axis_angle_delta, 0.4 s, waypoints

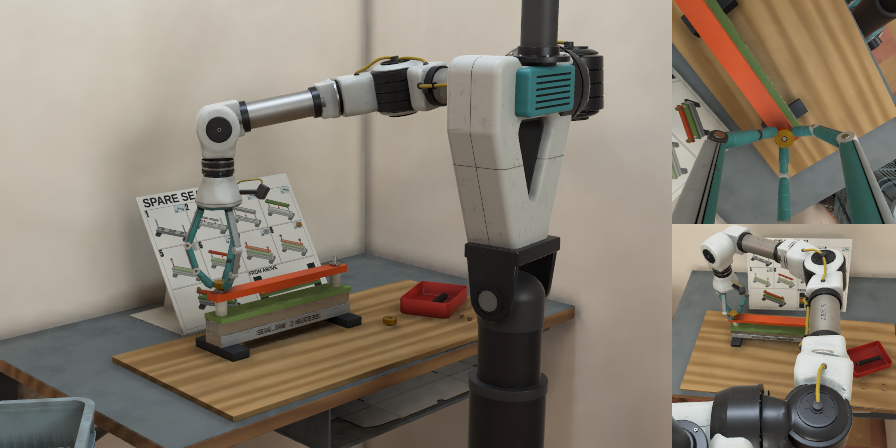R 598 31 149, 0 0 -100, -30 95 0, 24, tips 0 -17 198, 16 10 199, -16 9 199. Base. Camera -739 1330 674, 62 -76 -22, -77 -63 0

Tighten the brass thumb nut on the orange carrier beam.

position: 0.0 0.1 0.1; rotation: 0.00 0.00 -1.00 44.2; gripper: 1.1; thumb: 0.0 -0.1 0.0; index: 0.0 0.1 0.0; middle: -0.1 0.0 0.0
